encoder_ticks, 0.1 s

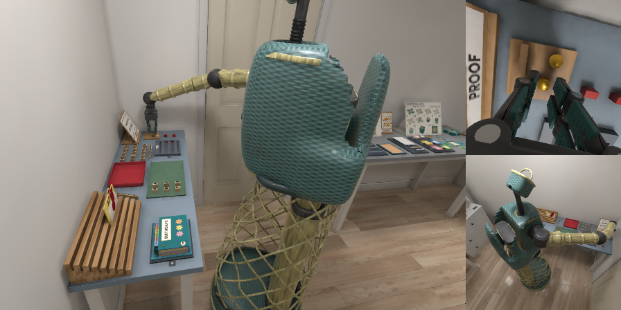R joints 77 35 76 48 -84 -67 -104, 948 -423 856, 0 0 -100, -89 -46 0, 25. Torso joints 825. Base. Camera -16 912 1596, 23 -84 -50, -95 -30 8
2929,2442,2915,2591,1097,1280,864,25,825,0,0,2048

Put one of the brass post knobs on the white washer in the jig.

2920,2435,2912,2579,1101,1289,858,25,825,0,0,2048
